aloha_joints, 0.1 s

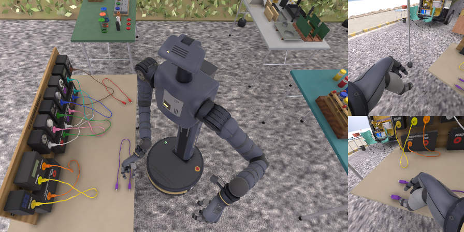R joints -2 11 -47 103 -40 -60 120, 458 -15 827, 50 50 -71, 71 -70 0, 14, tips 15 26 124, 15 67 126, 6 43 74, -10 40 66, -22 39 60. L joints -24 52 48 130 74 -77 42, 402 394 1115, 18 -50 -85, -94 -35 0, 14, tips 15 -26 125, 15 -67 125, 7 -43 74, -10 -40 66, -21 -39 60. Torso joints 783. Base. Camera 625 393 2057, -46 -34 -82, -66 75 6
[-0.411, 0.908, 0.836, 2.262, 1.299, -1.349, 0.741, 0.14, 0.015, -0.026, 0.125, 0.015, -0.067, 0.125, 0.007, -0.043, 0.074, -0.010, -0.040, 0.066, -0.021, -0.039, 0.060, -0.042, 0.200, -0.815, 1.804, -0.703, -1.040, 2.095, 0.14, 0.015, 0.026, 0.124, 0.015, 0.067, 0.126, 0.006, 0.043, 0.074, -0.010, 0.040, 0.066, -0.022, 0.039, 0.060, 0.783, 0.000, 0.000, 0.000]

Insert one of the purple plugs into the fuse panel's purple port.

[-0.411, 0.908, 0.835, 2.261, 1.299, -1.349, 0.740, 0.14, 0.015, -0.026, 0.125, 0.015, -0.067, 0.125, 0.006, -0.043, 0.075, -0.010, -0.040, 0.066, -0.021, -0.039, 0.059, -0.030, 0.185, -0.815, 1.780, -0.705, -1.035, 2.096, 0.15, 0.014, 0.026, 0.124, 0.015, 0.067, 0.126, 0.006, 0.043, 0.073, -0.010, 0.041, 0.065, -0.022, 0.039, 0.060, 0.783, 0.000, 0.000, 0.000]
